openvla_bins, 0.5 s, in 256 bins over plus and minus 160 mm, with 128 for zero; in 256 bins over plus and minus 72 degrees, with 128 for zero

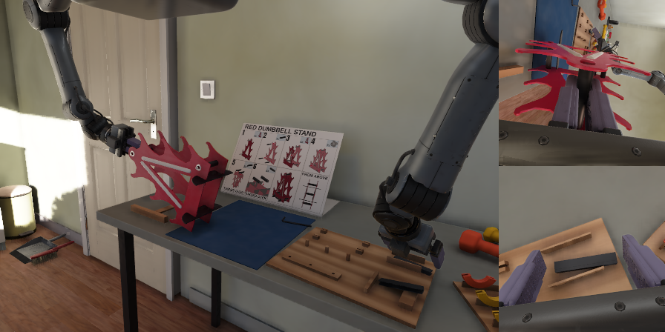R 384 200 740, 51 58 64, 67 20 -72, 94. L -332 -45 1011, 88 41 -26, 29 -88 -39, 14. Base. Camera 400, 4 -97 -24

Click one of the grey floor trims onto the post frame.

127 143 131 127 128 129 254 128 128 128 128 128 128 0 128 128 128
